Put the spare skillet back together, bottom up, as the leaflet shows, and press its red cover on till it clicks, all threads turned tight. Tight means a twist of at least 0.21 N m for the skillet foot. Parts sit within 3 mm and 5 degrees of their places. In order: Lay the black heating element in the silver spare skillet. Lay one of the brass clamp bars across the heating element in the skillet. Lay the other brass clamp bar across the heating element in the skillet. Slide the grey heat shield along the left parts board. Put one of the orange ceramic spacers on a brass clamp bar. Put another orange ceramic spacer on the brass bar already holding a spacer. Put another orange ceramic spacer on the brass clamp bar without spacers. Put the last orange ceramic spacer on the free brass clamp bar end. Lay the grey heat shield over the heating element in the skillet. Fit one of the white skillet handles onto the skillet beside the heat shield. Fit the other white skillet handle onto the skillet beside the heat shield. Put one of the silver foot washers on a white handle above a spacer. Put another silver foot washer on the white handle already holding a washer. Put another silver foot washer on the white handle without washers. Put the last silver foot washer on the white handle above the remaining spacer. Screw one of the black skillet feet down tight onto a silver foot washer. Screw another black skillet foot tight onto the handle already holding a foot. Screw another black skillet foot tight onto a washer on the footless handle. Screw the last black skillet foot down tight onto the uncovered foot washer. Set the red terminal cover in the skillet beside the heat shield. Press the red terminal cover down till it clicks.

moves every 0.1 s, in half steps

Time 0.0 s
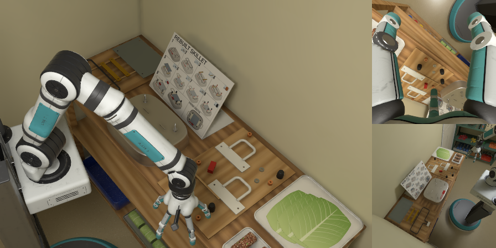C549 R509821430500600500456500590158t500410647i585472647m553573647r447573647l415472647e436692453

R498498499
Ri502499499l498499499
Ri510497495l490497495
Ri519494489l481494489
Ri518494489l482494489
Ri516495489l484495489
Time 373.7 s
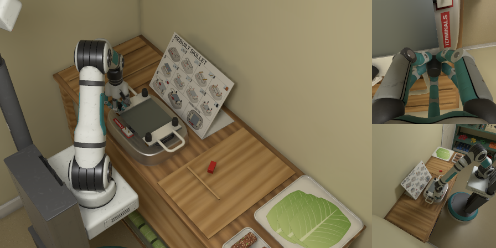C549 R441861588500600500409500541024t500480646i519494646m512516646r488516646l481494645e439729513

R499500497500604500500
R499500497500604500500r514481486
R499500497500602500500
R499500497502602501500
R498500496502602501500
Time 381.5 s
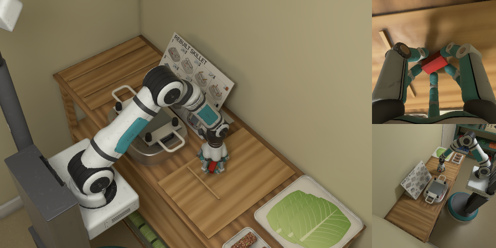C549 R543881527500600500594500465042t500471646i530491647m517524647r483524647l469490647e493736492

Rt500505500m497496500r503496500l500499500
Rt500505500m497496500r503496500
Rt500505500m497496500r503496500
Rt500505500m497496500r503496500
Rt500505501m497495500r503496500
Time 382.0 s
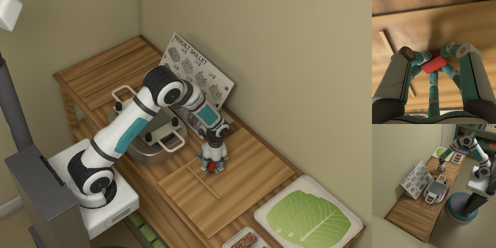C549 R543881527500600500594500465029t500479646i530490647m514519647r486519647l468489647e493736492

Rt500505500m500500499r504495499l500500499
Rt500502499i495502498m498497498r502497498l504502498
Rt500505496i489504496m494492495r505492495l510504496
Rt500509494i484505493m490487492r508488492l515505494
Rt500510494i484505493m491487492r509487492l516505494
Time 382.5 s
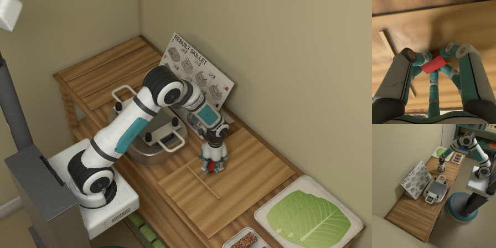C549 R543881527500600500594500465024t500481646i529491647m511517646r488517646l469490646e493737492

hold
Rm494488494r507488493
Rt500510495
Rl515504494
hold
R499494497
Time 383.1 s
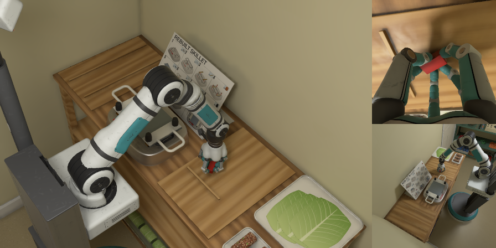C549 R543881527500600500594500465023t500481646i528491646m511516646r489516646l470490646e493737492

R499486497
R498476499
R496464500500498500500
R483446506500492500500
R462430512500484500500
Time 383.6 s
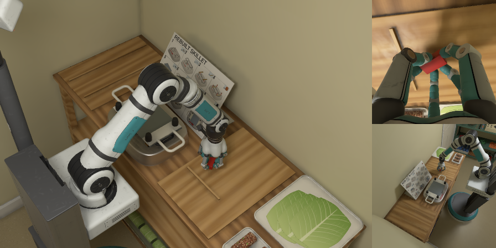C549 R541873528500600500595500468023t500481646i528491646m511516646r489516646l470490646e488731490

R436424522500478500500i484504493m495488493r505488493l515503494
R414426530499472502500
R404436536499466502500
R401450536502464501500
R398460537501462503500
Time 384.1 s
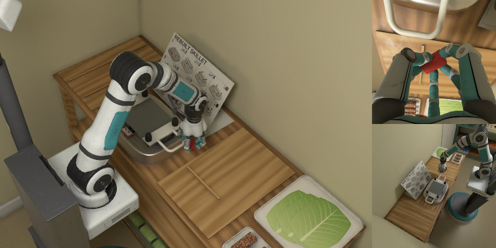C549 R518855537501600500600499495022t500481646i528491646m511516645r489516646l470490646e469718486

R395464539499458502500i484504493m496488494r505489494
R391468542499458502500
R386474541502458501500
R389480541502458501500
R393484538501460503500
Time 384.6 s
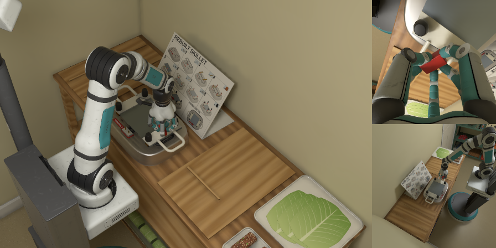C549 R488847549501600500594499535022t500481646i528490646m511516646r489516646l470490646e454713484

R396492538501466503500
R397500539501470503500
R400512538501472503500t500511494i484504493m497489495r504489495l516503494
R407526535502476501500
R431540526502484501500
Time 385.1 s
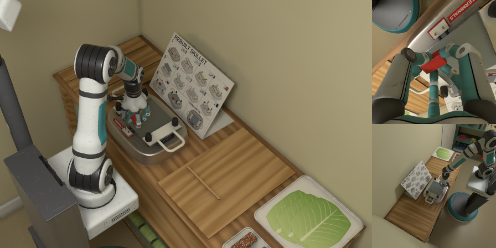C549 R460849560500600500580500560023t500481646i528490646m512516646r488516646l470490646e445714490

R465550512499490502500
R489542503
R500520500
R502502497502500501500
hold
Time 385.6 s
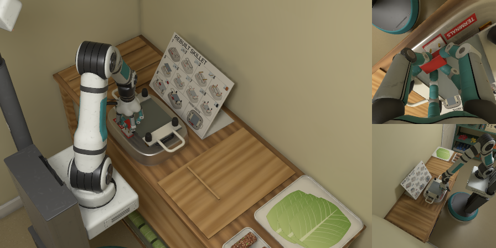C549 R455858562500600499577501564023t500481646i528491646m512516646r488516646l470489646e445717497

R499498497
R494502499503500499500
R487506499505498499500
R482508499507496497500
R485510498
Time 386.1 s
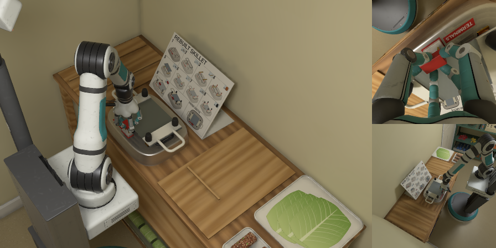C549 R453859562501600503576498565023t500481646i528491646m512516646r488516646l470489646e444717497

R492510498504498498500
R497508498
R499506497
R499506497
R499508497
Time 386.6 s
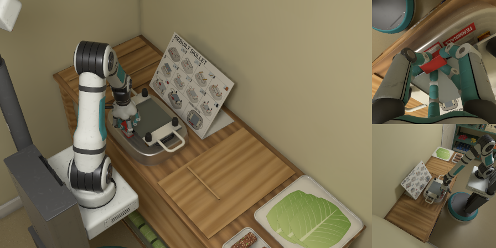C549 R452862562502600504575496565023t500481646i528491646m512516646r488516646l470489646e443718498

R499508497
Rt500512494i483503493m498489496r504489495
R501500498
hold
hold
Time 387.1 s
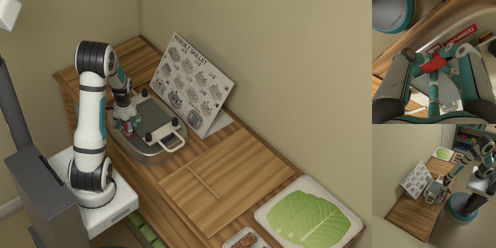C549 R452863562502600504575496565023t500481646i528490646m512516646r488516646l470490646e443719499

hold
Rt500506497i492502497m499494497r502495497l509502497
R499498497t500501500i499500500m500499500r500499500l501500500
Rt500499500i501500500m500501500r500501500l499500500
Rm501501500r499500500
Rt500499499i500500499r499501499l499500499
Ri501500500m501501500
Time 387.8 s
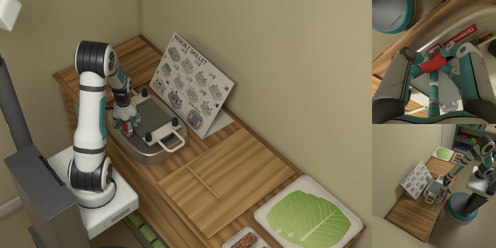C549 R452863562502600504575496565027t500479646i530490647m513518647r487518646l467489646e443719499

Rt500495500i504498500m504504500r497504500l496498500
Rt500489500i508497499m507509499r493509500l492497500
Rt500486501i510497500m508511500r492511501l489497501
Rt500489500l492498500
Ri503500500r496505500l496499500
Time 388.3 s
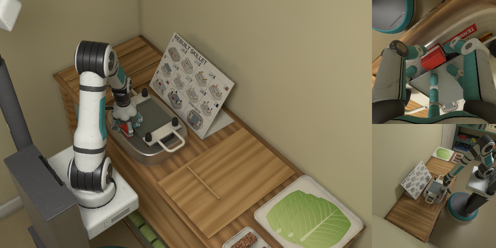C549 R452863562502600504575496565054t500464647i540487647m521528647r480528647l458486646e443719499

Rl500501500
R500496496499502502500t500505500i496501500m497496500r503496500l504501500
R500490496496502502500t500509500i493502500m495493500r506492500l507502500
R501484498496502502500t500511500i490503500m493491500r507490500l510503500
R501484498496504502500t500511500i489504500m493490500r507490500l511504500
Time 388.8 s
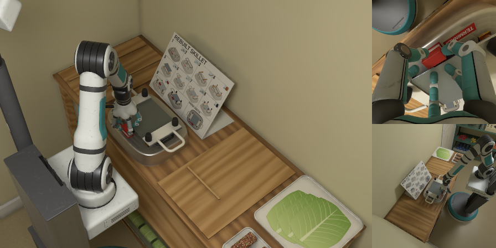C549 R452862562501600502576498565042t500471646i534489647m517524647r483523647l463488646e444718499

R501490498t500511500i489504500m493490500r507490500l511504500
Rt500510500i489504500m496495499r504495499l511504500
Rt500505500i489504500m496495499r504495499l511504500
Rt500505500i495502500m496495500r503496500l505501500
Rt500505500i495502500m497496500r503496500l505501500
